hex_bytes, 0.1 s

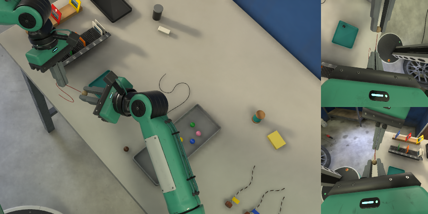R -73 938 441, -74 56 37, 36 -14 92, 15. L -142 951 482, 28 87 -41, -57 -20 -80, 1. Camera 1099, 12 91 40, 99 -13 0

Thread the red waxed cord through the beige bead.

800800800800800800E988167FE80E7FA810802F45
